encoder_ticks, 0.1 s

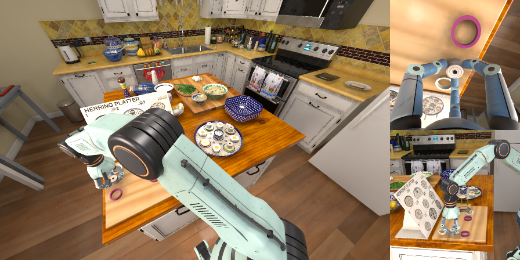R joints -39 41 73 -6 60 -33, 462 376 39, 0 -1 -100, 27 96 -1, 34, tips 0 -26 146, 21 12 146, -21 12 146. Torso joints 276. Base. Camera 45 172 616, 64 -33 -70, -47 -89 0
1608,2517,2882,1981,2730,1675,34,0,-26,146,21,12,146,-21,12,146,276,0,0,2048

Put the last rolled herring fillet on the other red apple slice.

1608,2517,2882,1981,2729,1675,28,0,-22,146,19,11,147,-19,11,146,276,0,0,2048
